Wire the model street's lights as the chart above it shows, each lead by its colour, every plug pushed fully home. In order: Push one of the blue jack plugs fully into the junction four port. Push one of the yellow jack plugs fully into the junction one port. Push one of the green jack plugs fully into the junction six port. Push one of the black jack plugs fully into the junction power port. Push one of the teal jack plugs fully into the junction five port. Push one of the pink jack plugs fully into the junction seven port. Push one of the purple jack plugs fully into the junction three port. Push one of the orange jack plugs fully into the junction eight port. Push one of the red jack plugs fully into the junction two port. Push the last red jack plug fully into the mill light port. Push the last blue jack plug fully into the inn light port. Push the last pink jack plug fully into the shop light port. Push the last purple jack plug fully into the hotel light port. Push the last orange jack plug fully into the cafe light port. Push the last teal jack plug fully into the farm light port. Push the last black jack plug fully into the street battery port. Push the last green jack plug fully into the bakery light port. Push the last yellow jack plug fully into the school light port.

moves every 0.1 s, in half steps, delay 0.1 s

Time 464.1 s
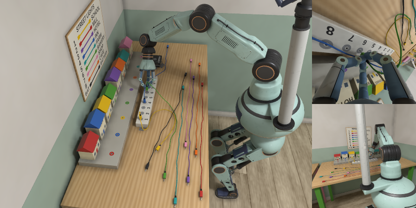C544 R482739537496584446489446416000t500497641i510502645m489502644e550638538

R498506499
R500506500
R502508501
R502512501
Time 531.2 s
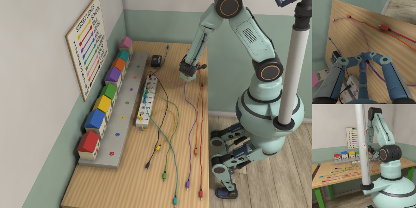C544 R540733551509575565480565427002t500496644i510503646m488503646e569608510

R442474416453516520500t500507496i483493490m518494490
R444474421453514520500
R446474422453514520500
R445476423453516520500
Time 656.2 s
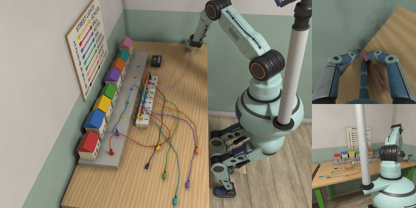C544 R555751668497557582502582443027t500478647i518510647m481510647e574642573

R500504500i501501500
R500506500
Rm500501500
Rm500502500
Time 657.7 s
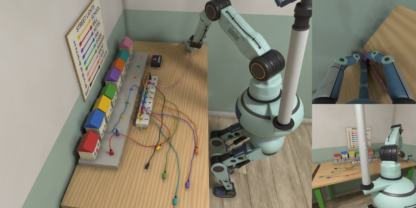C544 R555752667497557582502582443010t500489646i513506647m488506647e574642573

R500494500t500515491i478489485m522489485
R500486500t500519487i470485476m530485476
R500474500t500518487i469485475m531485475
R500466500i469486475m531486474
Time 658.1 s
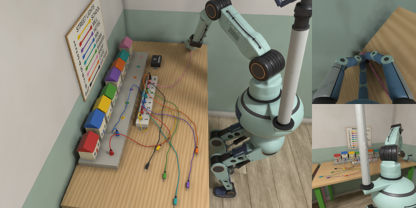C544 R555750667497557582502582443002t500496642i511503645m490502645e574641572

R500462500
R500462500i468486474m532486474
R502474501t500518488m532486473
R500488500i467486473m533486473
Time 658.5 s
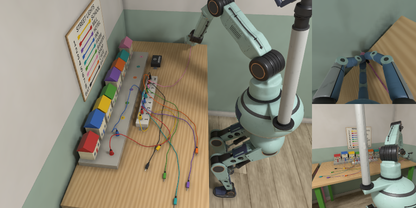C544 R555742667497557582502582443001t500496642i511503645m490502645e576635570

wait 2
Rt500516489i468487474m532487474
hold
R500496500t500515490i469488476m531487475
R497482497499500502500
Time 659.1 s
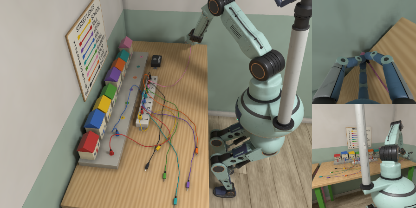C544 R555741667497557582502582443001t500497642i511503645m490503645e576634569

R492466488496504505500
R480458470490512509500
R466458456485518515500t500514490m531488475
R460466449482518518500
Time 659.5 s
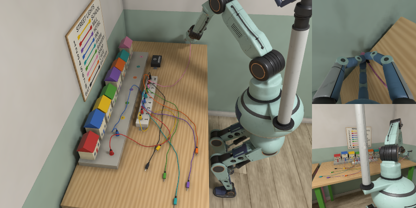C544 R553735664498560580497580440001t500497642i511503645m490502645e577629565

R462474450482518517500
R465478453482520517500
R468480457484520517500
R469482459484518517500
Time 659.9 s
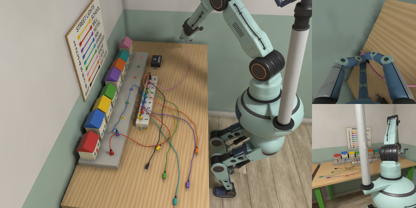C544 R545729653501570572477570432001t500497642i511503645m490503645e575622556

R469482459482520518500
R468482457479522519500i468489476m532489475
R465480453478524521500
R465480449478526523500
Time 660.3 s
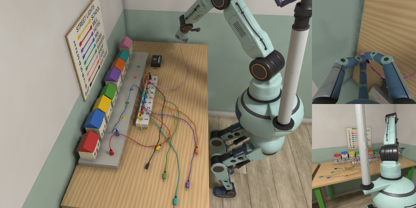C544 R538725643500578562457556429001t500497642i511503645m490503645e575617551

R461478447474528526500
R455478447473530528500
R451478450471530529500
R445478456471530529500t500513492i467489475m533489474
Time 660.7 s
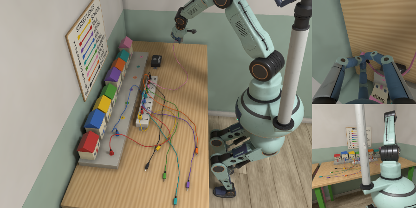C544 R529720631496588548434533433001t500497642i511504645m490503645e576614546

R438478462471532529500
R433482473471532529500
R428486486471532529500
R425490497471532529500i468489476m532489475
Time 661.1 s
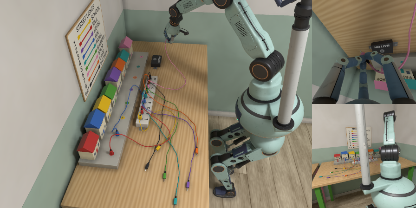C544 R515715622485594530415504447001t500497642i511504645m490503645e575614546

R423490503472532532500
R419492508472532532500t500512492i469490477m531490476
R417496512473532530500
R412510514471532529500t500511493i469490478
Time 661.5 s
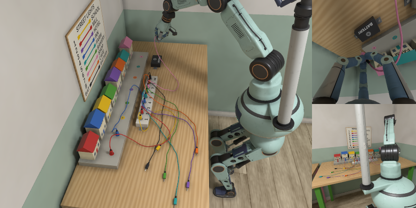C544 R497713622470594516408475471001t500497642i511504645m490503645e570622552

R412528514473532530500
R426558511475530529500
R445578508479526526500
R467574506486516518500
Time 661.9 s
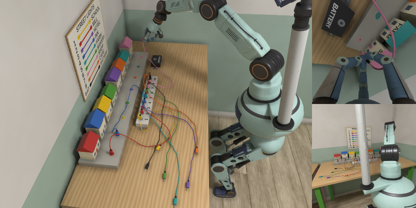C544 R478719623453588506412453501001t500497642i511504645m490503645e564636559

R484558507t500510494m531491477
R491538507499502502500i469491477
R493524508i469491478
R495514507
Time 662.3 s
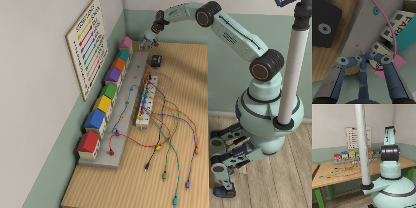C544 R472731625447585505416447510001t500496643i511504645m490503645e561646563

R496508505
Rt500509495i470491479m530491478
hold
hold
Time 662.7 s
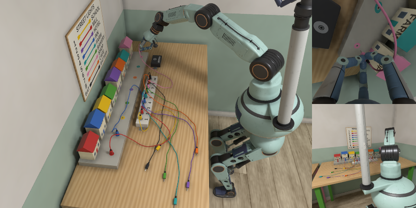C544 R471733626447585505416447510001t500496643i511504645m490503645e560648564

R503510497501502503500
R506520496503504503500t500508495i471492480m529492479
R504520495501502503500
R501518498t500507496m529493480
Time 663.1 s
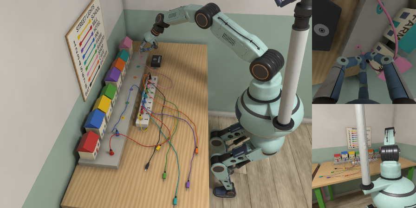C544 R472735625446584506417445511002t500496643i511504645m490503645e560647563

R499514502
R497510503
R497508503i471493481
R497506503
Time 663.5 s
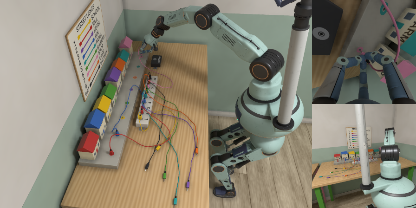C544 R472739625445583506417445511002t500496643i511504645m490503645e560649564

R498504504
R499504502t500506496
R500508500
R501510498
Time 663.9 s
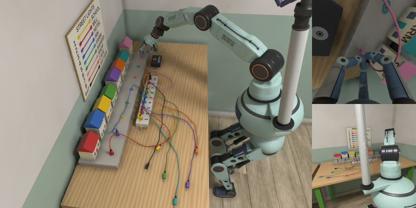C544 R471740626445583506417445511002t500496643i511504645m490503645e560651564

R501512498t500507496i471492479m530492478
R500512500i469491478m532491477
R500512500t500508495i469491477
R500510500m532491476
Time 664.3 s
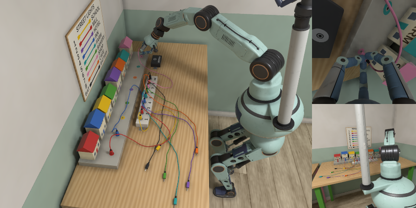C544 R472741626445583506418445511002t500496643i511504645m490503645e560651564

Rt500508496
Ri468491477
hold
hold
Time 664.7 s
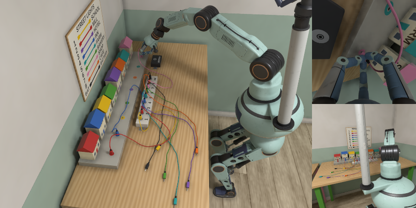C544 R472742626445583506418445511001t500497643i511504645m490504645e560651564

R500504500500500496500t500504498i483494491m517494490
R498502499499500493500t500499500i500499500m501500500
R496502498498500488500t500498500i502501500m498501500
R496502500498500484500t500496500i503502500m497502500
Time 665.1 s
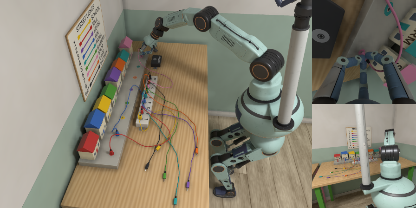C544 R472741625448585506416448511004t500496643i513505646m488504646e559652564

R496502500499500482500t500490501i504504500m496503500
R494500500499500482500t500489502i505505500m495505500
R491496501497500481500t500491503i502503501m497503501
R491498501498500484500t500495502m499502501
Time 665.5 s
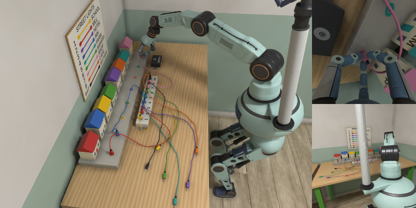C544 R471742625460591504409460512019t500485644i517509646m484508645e557659565

R496500500499500491500
R498500499500500496500t500498501i499500500
hold
hold
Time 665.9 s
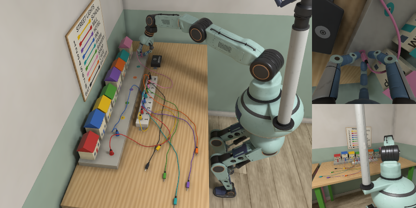C544 R470741626466594504407466512022t500481646i517510647m484509646e555668566

hold
R500484500t500505500i496498500m504498500
R500468500503498499500
R500476500t500505500i496497500m504498500
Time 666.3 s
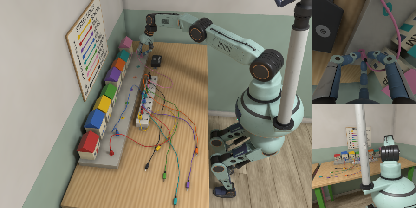C544 R470739626466594504407466512018t500483647i515509647m485508647e555668566

R498492499500500500500t500505500i496497500m504498500
R500500500t500504500i496497500m504498500
Rt500504498i495497497m505497497
R500502500t500512494i485492491m515491491
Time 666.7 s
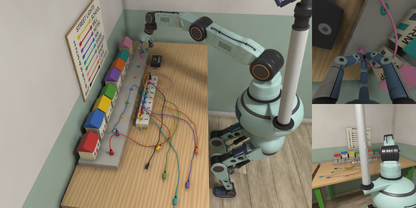C544 R470737626466594504407466511007t500489647i510505647m490506647e555666565

R500506500t500504498i495498497m505497497
R500510500t500509496i488494494m512494494
R502514501t500514492i480490487m519489487
R502518501t500515491i479489486m520488486
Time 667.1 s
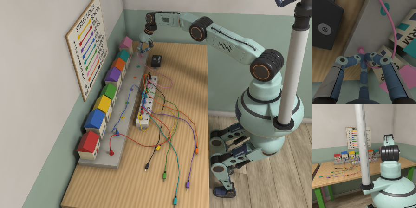C544 R470738626466594505407466511001t500493645i508504645m492505645e555666565

R501522498t500513492i481490487m519489487
R499524497t500511494i483491489m517490489
R499524497i484491489
R501524498t500510494i484491490m516490490
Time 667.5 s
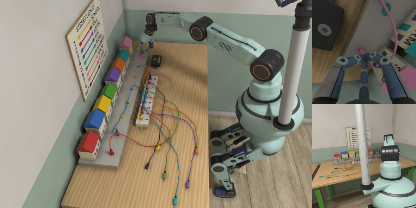C544 R470739626466594505407465511000t500494644i508504645m492505645e555666565

R503520499
Ri485492490m515491490
R502518501
hold
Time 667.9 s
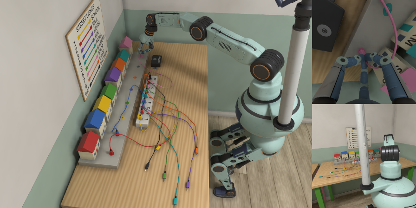C544 R470739626465594505407465511000t500494644i508504645m492505645e555666565

R499518502t500510494i483490489m517489489
Rt500512493i481489487m519488487
R500518500i480489487
hold
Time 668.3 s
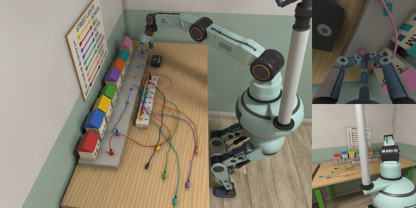C544 R470739626466594505407465511000t500495644i508504645m492505645e555667565

hold
R498508499t500510494i483491489m517489489
R498500499t500499499i494497496m506496496
R498498499t500488502i506505501m493503501
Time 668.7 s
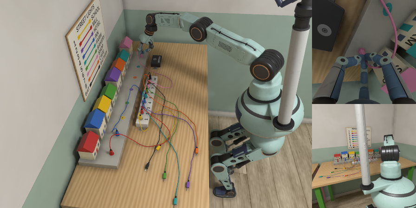C544 R470739626466594504407466511000t500494644i508504645m492505645e555667565

R500496500t500484503i511508502m489506502
Rt500486502i512509502m488507502
Rt500493501i508505502m493504502
Rt500498500i503501500
